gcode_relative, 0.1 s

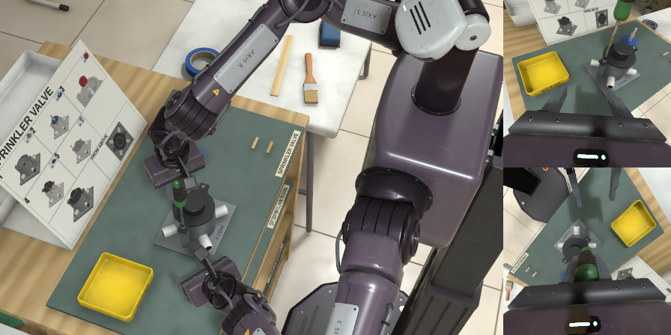R 493 114 252, 0 0 -100, 64 77 0, 29. L 422 215 129, 63 -43 -64, -56 -83 0, 76. Base. Camera 91 801 1434, 19 -55 -81, -94 -35 1

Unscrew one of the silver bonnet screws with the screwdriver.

T1 G91 G1 X0.1 Y0.1 Z4.3 A0.0 B-0.1 C-0.9 S0.3
T2 G91 G1 X0.4 Y0.2 Z-0.2
